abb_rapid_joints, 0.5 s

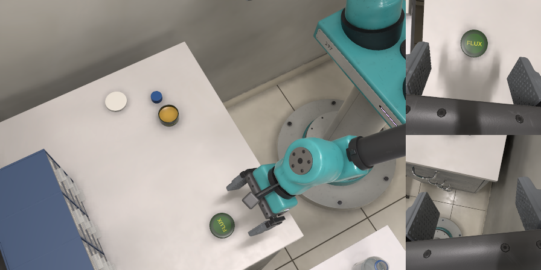R joints 2 -6 125 149 -19 -4, 472 -253 274, 69 6 -72, 27 -95 18, 94. L joints -5 29 116 -110 15 -84, 703 174 134, 65 -7 -76, -12 -99 -1, 94. Camera 894 326 1047, -20 -34 -92, -86 51 -1
T_ROB_R: MoveAbsJ [1.9,-5.9,124.5,148.6,-18.8,-4.1], vmax, fine, tool0;
T_ROB_R: g_MoveTo 94.0;
T_ROB_L: MoveAbsJ [-5.4,29.4,115.6,-109.6,15.5,-84.2], vmax, fine, tool0;
T_ROB_L: g_MoveTo 94.0;

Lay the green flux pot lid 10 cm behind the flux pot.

T_ROB_R: MoveAbsJ [1.9,-5.9,124.6,148.8,-18.7,-4.4], vmax, fine, tool0;
T_ROB_L: MoveAbsJ [-4.6,36.0,110.2,-114.3,17.6,-77.4], vmax, fine, tool0;
